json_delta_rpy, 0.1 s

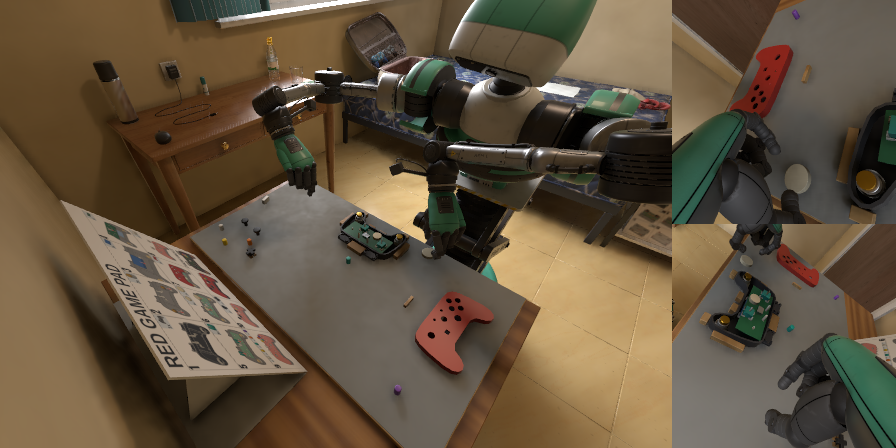R 501 -288 116, 0 0 -100, 18 98 0, 13, tips 15 27 124, 15 67 126, 7 44 74, -10 40 66, -22 39 60. L 402 34 39, 0 0 -100, -71 -70 0, 25, tips 16 -19 106, 16 -75 108, 6 -43 74, -10 -40 66, -21 -39 59. Base. Camera 913 213 564, -54 -52 -67, -68 73 -2

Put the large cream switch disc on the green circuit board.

{"left": {"position": {"x": -0.6, "y": -0.1, "z": -4.6}, "grip": 0.25}}
